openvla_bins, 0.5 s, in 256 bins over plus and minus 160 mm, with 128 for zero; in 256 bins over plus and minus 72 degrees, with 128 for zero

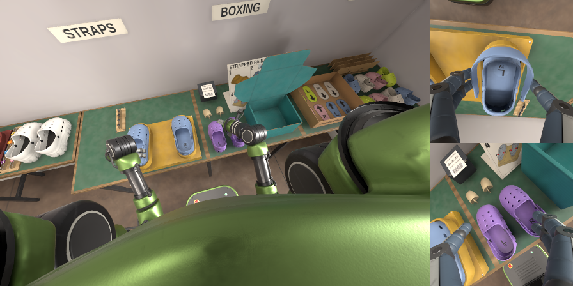R 77 -94 759, -2 -17 99, 94 34 8, 105, tips 0 -62 145, 12 60 147, -12 60 147. L -413 67 721, -6 17 98, -97 21 -10, 92, tips 0 55 146, 12 -53 147, -12 -55 147. Base. Camera 1620, 0 -40 -92

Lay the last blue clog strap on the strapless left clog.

128 128 128 128 128 128 213 128 128 128 128 128 128 128 128 128 126 131 149 128 129 128 155 128 128 128 128 128 128 128 128 128 128 128 128
